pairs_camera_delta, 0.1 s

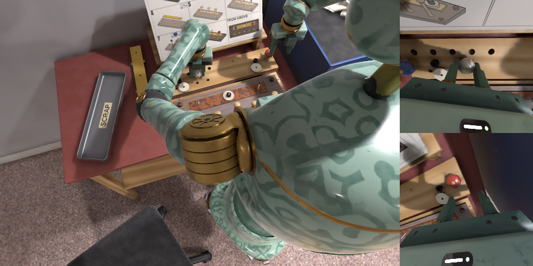R 307 -314 960, 2 38 93, 99 -12 2, 54. L -10 -236 989, 2 38 92, 100 -6 0, 33. Base. Camera 865, -3 -38 -92

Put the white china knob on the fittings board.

R: position x=+0 y=+0 z=+0 | L: position x=+0 y=+1 z=+0 grip=+15 | base forward=+0 left=+0 turn_left=+0.0
